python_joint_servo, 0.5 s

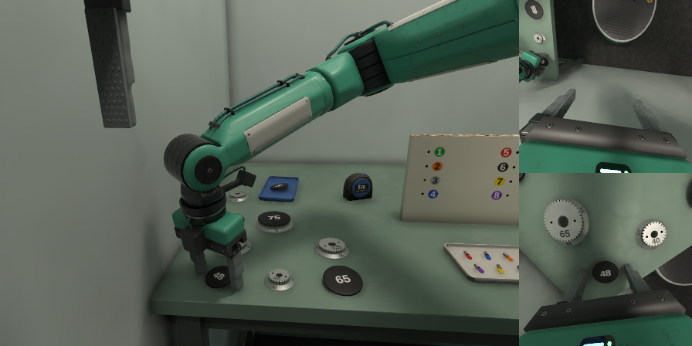R joints 67 62 -93 103 70 -79 -20, 512 -396 14, -6 -14 -99, -91 42 0, 70. L joints 97 8 -82 96 98 -98 89, 494 -84 323, 0 0 -100, 0 100 0, 110. Torso joints 669. Camera 361 69 352, 16 -94 -31, -99 -16 -2
right.servo_j([1.175, 1.081, -1.615, 1.804, 1.224, -1.383, -0.341])
right.gripper.move(0.070)
left.servo_j([1.694, 0.133, -1.438, 1.677, 1.708, -1.706, 1.561])
left.gripper.move(0.110)
torso.move(0.669)

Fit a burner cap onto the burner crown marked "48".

right.servo_j([1.182, 1.081, -1.624, 1.802, 1.229, -1.378, -0.343])
right.gripper.move(0.042)
